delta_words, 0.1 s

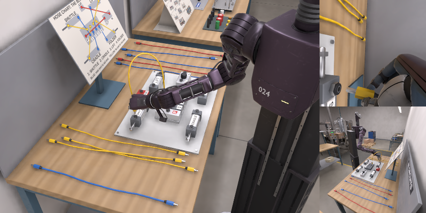R -113 869 1048, -25 68 69, -97 -14 -21, 2, tips 11 30 104, 14 51 106, 5 38 52, -8 37 46, -18 35 43. Base. Camera 1839, 0 64 77, 100 1 0

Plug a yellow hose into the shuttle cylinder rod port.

R right 0 close 2t503514495i502486495m500500500r500500500l500500500 B500500500
